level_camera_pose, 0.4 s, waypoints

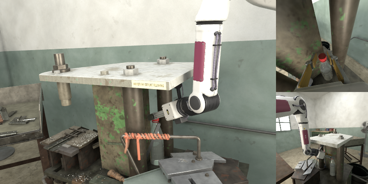R 54 325 855, -49 43 76, 84 0 54, 43. Camera 547, -2 25 97, 100 7 0
R514581464451543576584500554043

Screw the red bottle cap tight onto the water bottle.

R514581464421543543548501588043
